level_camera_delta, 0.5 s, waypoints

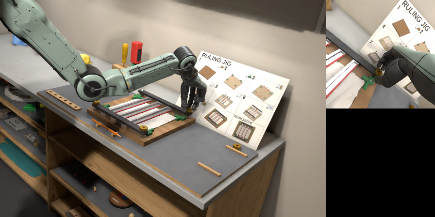R 172 563 1255, 0 100 -2, 59 2 81, 30, tips 19 32 148, 31 81 150, 8 81 150, -14 49 79. Base. Camera 1406, 5 42 91, 99 -12 0

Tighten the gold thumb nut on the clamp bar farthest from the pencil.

R501503500501440501501t500500500i500499500m500500499r500500500 B500500500
